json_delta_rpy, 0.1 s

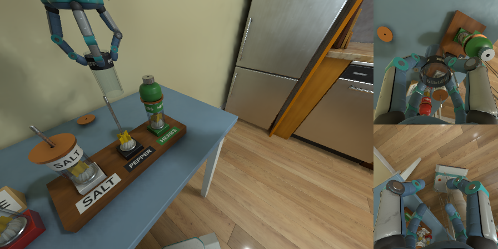R 296 -413 1124, -1 0 -100, -80 59 1, 49, tips 0 -31 123, 32 0 123, 0 32 123, -32 0 123. L 484 100 1057, 0 0 -100, 31 -95 0, 41, tips 0 27 123, 27 0 122, 0 -28 123, -27 0 122. Base. Head -13 42. Camera 158 -18 1127, 73 -16 -67, -22 -98 0

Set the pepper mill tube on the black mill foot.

{"left": {"position": {"x": -14.2, "y": -2.7, "z": 16.8}, "grip": 0.21}}
